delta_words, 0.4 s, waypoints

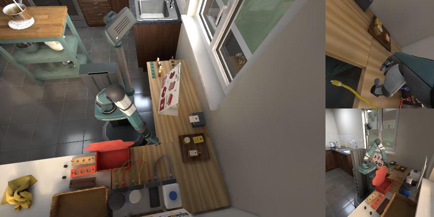R -4 1215 278, -9 97 -21, 95 2 -31, 17, tips 17 25 106, 17 69 108, 6 44 74. Base. Camera 2037, 6 89 44, 100 -6 0

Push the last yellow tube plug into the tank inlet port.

R left 42 down 68 away 55 tipaway 5 cw 7 tipright 6 open 3t499497500i499502500m500500500 B500500500
